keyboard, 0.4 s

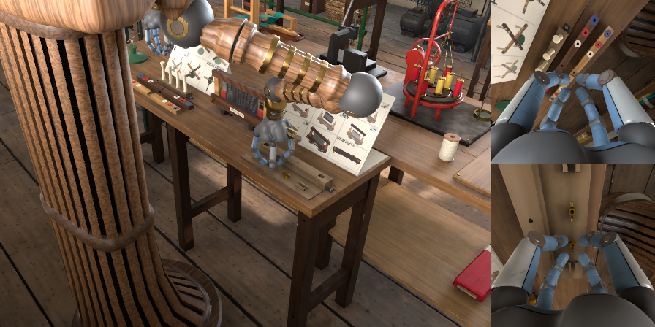R 106 919 1339, 0 100 0, -100 0 6, 36, tips 0 -27 179, 28 0 179, 0 28 179, -27 0 179. L -353 729 1906, 0 100 0, 55 0 -83, 23, tips 0 22 179, 21 0 178, 0 -21 178, -21 0 178. Base. Camera 1821, 1 57 82, 100 -1 0

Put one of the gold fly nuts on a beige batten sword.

R> f17 s1 e1 x1 thumb 0 2 0 index -2 0 0 middle 0 -2 0 ring 2 0 0
